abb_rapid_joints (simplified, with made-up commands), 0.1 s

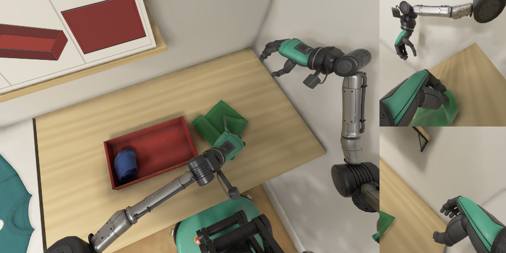R joints 29 28 9 108 43 -75 -12, 588 -311 197, 34 10 -94, 90 26 35, 50, tips 15 14 124, 21 79 125, 4 79 125, -13 80 122, -28 82 110. L joints 68 35 -89 113 46 -29 19, 394 -109 56, 10 -32 -94, -32 89 -33, 0, tips 15 -39 125, 20 -53 126, 4 -53 125, -13 -51 122, -29 -52 110. Torso joints 240. Base. Camera 300 103 676, 35 -14 -93, -38 -93 0
T_ROB_R: MoveAbsJ [28.6,27.6,8.7,107.5,42.7,-74.6,-12.0], v10, fine, tool0;
T_ROB_R: g_MoveTo 50.4;
T_ROB_R: Set_thumb [15.0,13.8,124.5];
T_ROB_R: Set_index [21.2,79.1,125.3];
T_ROB_R: Set_middle [4.2,79.3,125.0];
T_ROB_R: Set_ring [-12.7,80.1,122.0];
T_ROB_R: Set_little [-27.6,82.3,109.5];
T_ROB_L: MoveAbsJ [67.6,35.0,-89.5,113.2,45.8,-29.3,18.8], v10, fine, tool0;
T_ROB_L: g_MoveTo 0.0;
T_ROB_L: Set_thumb [14.5,-39.2,124.6];
T_ROB_L: Set_index [20.5,-53.0,126.2];
T_ROB_L: Set_middle [4.0,-52.6,124.8];
T_ROB_L: Set_ring [-12.7,-50.8,122.4];
T_ROB_L: Set_little [-28.7,-52.2,110.0];
Set_torso [240.2];
Set_base [0.0,0.0,0.0];

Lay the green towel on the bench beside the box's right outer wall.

T_ROB_R: Set_thumb [15.0,14.4,124.5];
T_ROB_R: Set_index [21.2,78.6,125.3];
T_ROB_R: Set_middle [4.2,79.1,124.9];
T_ROB_R: Set_ring [-12.7,79.9,122.0];
T_ROB_R: Set_little [-27.5,82.1,109.6];
T_ROB_L: g_MoveTo 35.9;
T_ROB_L: Set_thumb [15.5,-18.1,124.4];
T_ROB_L: Set_index [20.9,-74.2,126.1];
T_ROB_L: Set_middle [4.1,-71.7,125.3];
T_ROB_L: Set_ring [-12.7,-75.1,123.0];
T_ROB_L: Set_little [-28.3,-74.9,109.5];
Set_base [0.0,0.1,0.0];
